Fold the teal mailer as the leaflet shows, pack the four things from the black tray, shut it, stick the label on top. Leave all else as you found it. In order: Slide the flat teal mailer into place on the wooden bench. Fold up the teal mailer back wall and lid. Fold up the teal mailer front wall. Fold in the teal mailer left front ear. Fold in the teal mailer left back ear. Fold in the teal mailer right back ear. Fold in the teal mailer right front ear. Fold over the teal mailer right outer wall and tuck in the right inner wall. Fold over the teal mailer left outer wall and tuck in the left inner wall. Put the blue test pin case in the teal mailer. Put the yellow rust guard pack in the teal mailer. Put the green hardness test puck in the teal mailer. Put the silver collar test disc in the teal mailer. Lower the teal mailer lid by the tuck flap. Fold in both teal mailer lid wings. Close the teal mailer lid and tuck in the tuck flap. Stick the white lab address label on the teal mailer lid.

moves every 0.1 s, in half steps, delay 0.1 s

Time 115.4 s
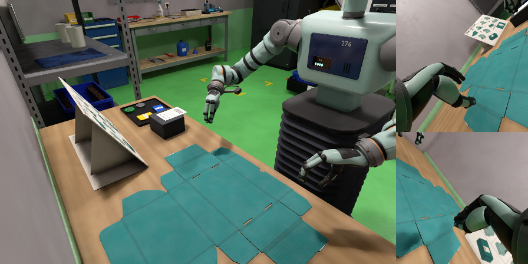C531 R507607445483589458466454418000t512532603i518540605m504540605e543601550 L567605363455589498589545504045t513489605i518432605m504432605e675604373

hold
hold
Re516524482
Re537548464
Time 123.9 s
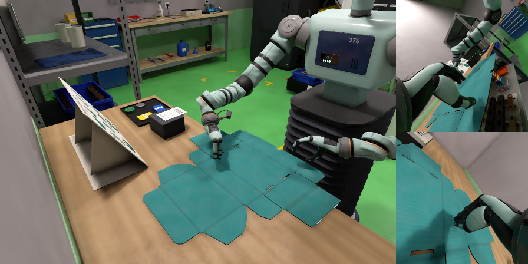C531 R513631420503596473511473404000t511534604i518540605m503541605e548602514 L585629423441577524572563471045t513490604i518432605m504432605e697619422

R503526488500498500500 L496544526
R502526498 L478538506
R500514502 L466524497
L463510493
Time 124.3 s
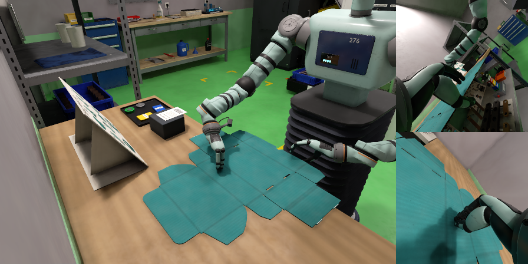C531 R514637416504596474513474404000t511534603i518540605m503541605e549601509 L585638430439574527568567470045t513490604i518432605m504432605e697620426

Rt501504498i500498499m500498499 L475502494e474506496
R502504500t501505498 Le488502503
hold
Rt500501500i500501500m500499500
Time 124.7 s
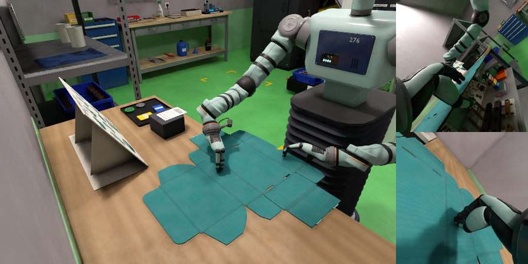C531 R514637416504597474513474404000t511535603i518540605m503541605e549601509 L579640429439574528568567470046t513490604i518432605m504432605e692621425

Rt501503498i500500499m501498499 L500490500t499499501
R502504500t501504498 L498456498
R502506500 L496418496e496500476
R502506502t501504499m500498499 L491404495t499498500e483500471
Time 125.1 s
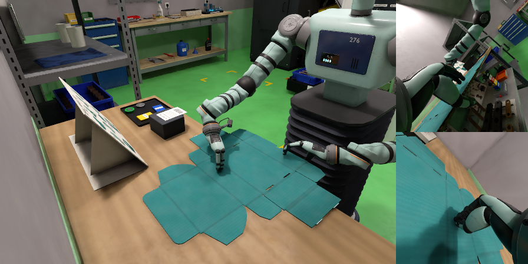C531 R514637416504597474513474404000t511535602i518539605m504541605e549601509 L579636429439574527568567470046t513491605i518432605m504432605e692621424

R502508502 L485404489e471500467
Rt502505499i500499499 L476404482e456500458
L472406479e445498451
Rt502505500i499498499 L465412473e437492444
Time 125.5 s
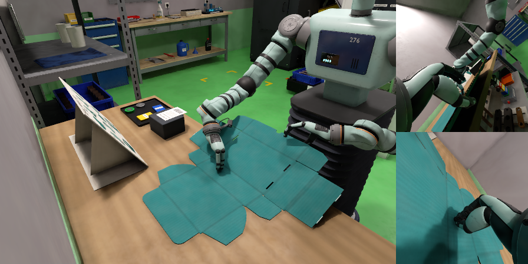C531 R515637416503596474513474404000t511536602i519539604m504541605e549602509 L576615427439574527568567470045t513490605i518432605m504432605e686621417

L463422471t499498499e435488444
L479458486e463492471
Rt502505499 L500500502e500500504
Ri499497499 L522538516e535508533
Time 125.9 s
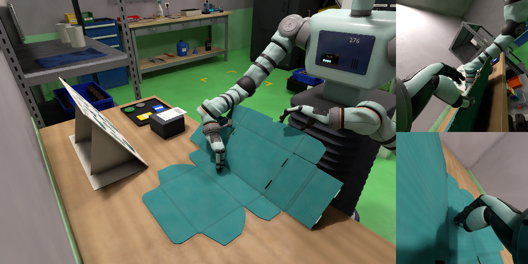C531 R514637416503596474513474404000t511537603i518539604m503542605e549602509 L570600422439575528568567470045t513489604i518432605m504432605e674619407

Rt503505499 L535568527e559512551
L537582529t499499500e561508553
L535584527e557502549
L543572532e561496551
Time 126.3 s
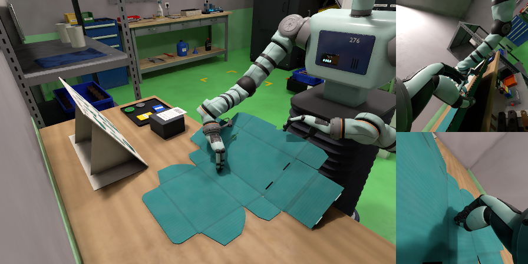C531 R515637416503596474513474404000t510538603i518541605m503542605e549602509 L576614427439574527568567470045t513489604i518432605m504432605e685621416

L552552539e561490549
L535526527t500501501e539492529
Ri499495498 L511508509e511498507
Lt501501500e500500498
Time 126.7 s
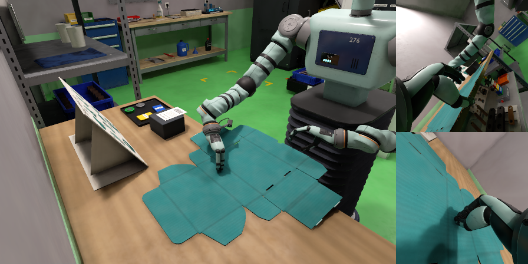C531 R515637416503596474513474404000t511538603i518541605m503542605e549601509 L585626433438574527568567470044t512489604i518432605m504432605e697620426

L500498498
R504502502498502500500 L503494492
R515470513488506503500 L518480454497498494500
R533436529474510506500e534544563 L534466414495494488500e521480440
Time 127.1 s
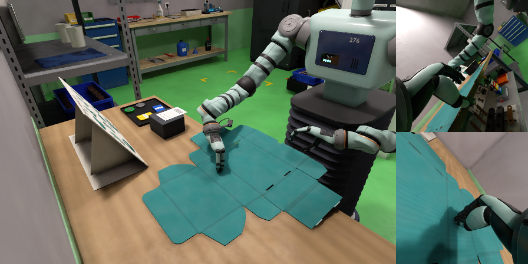C531 R515637416503596473512473405000t510538603i518541605m503542605e549602509 L585626433439574527568567470045t513489604i518432605m504432605e697620425

R561444553463516517500e575570591 L537462400495490486500e522474430
R583476573459522530500e620584605 L529470399495490484500e511470425
R588492578457522534500e650572601 L501488400493492485500
R579500573459522534500 L474508396495490484500
